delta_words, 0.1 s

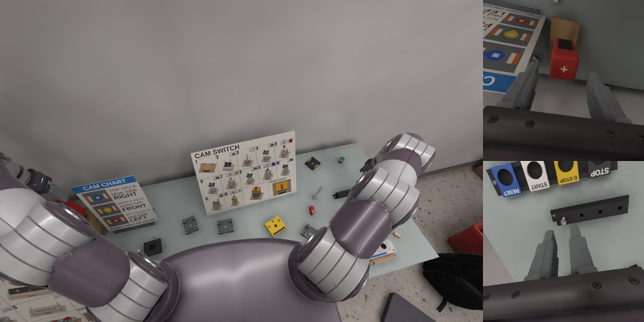R 533 801 442, 1 100 0, -97 1 -22, 20. L -613 627 280, -1 100 0, -97 -1 -25, 64. Base. Camera 891, 0 82 57, 100 0 0

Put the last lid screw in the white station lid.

R down 15 near 4 ccw 1 L right 0 B500500500
